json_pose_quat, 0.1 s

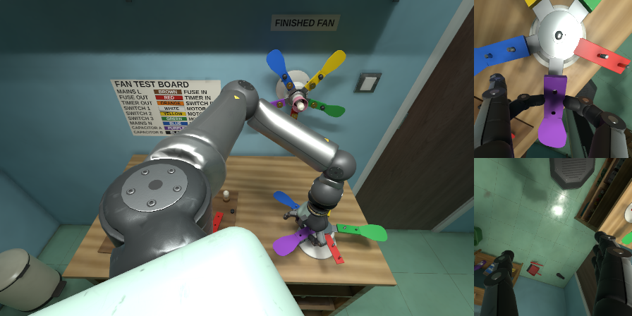R 522 -270 453, 0 0 -100, 0 100 0, 126, tips 0 -75 145, 23 74 147, 0 74 147, -23 74 147. L 448 285 133, 1 3 -100, 1 -100 -3, 25, tips 0 24 128, 23 -84 143, 0 -19 130, -23 -78 145. Base. Head 64 42. Camera 92 75 786, 32 66 -67, 90 -44 0
{"right": {"position": [0.522, -0.270, 0.453], "rotation": [0.001, 0.000, -1.000, 0.000], "gripper": 0.126, "thumb": [0.000, -0.075, 0.145], "index": [0.023, 0.074, 0.147], "middle": [0.000, 0.074, 0.147], "ring": [-0.023, 0.074, 0.147]}, "left": {"position": [0.448, 0.285, 0.133], "rotation": [0.016, -1.000, -0.005, -0.005], "gripper": 0.025, "thumb": [0.000, 0.024, 0.128], "index": [0.023, -0.084, 0.143], "middle": [0.000, -0.019, 0.130], "ring": [-0.023, -0.078, 0.145]}, "base": [0.000, 0.000, 0.000], "head": [1.114, 0.739]}

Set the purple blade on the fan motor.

{"left": {"position": [0.448, 0.285, 0.130], "rotation": [0.008, -1.000, 0.003, 0.009], "gripper": 0.010, "thumb": [0.000, 0.018, 0.126], "index": [0.023, -0.088, 0.140], "middle": [0.000, -0.010, 0.126]}}
